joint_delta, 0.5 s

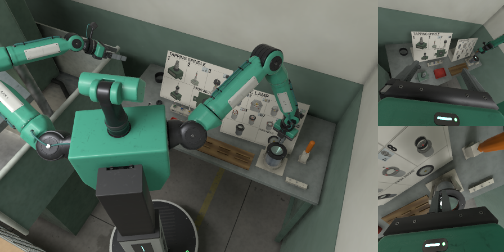R joints -50 133 -52 98 -137 -26 126, 246 -734 975, -1 -1 -100, -76 -65 1, 5. L joints 126 45 -117 113 135 -28 173, 562 43 1346, 23 -78 -58, -85 -45 27, 110. Torso joints 792. Base. Camera -562 -188 2283, 59 -5 -81, -9 -100 -1

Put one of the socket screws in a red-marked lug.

R491492509494502505498495 B500500500
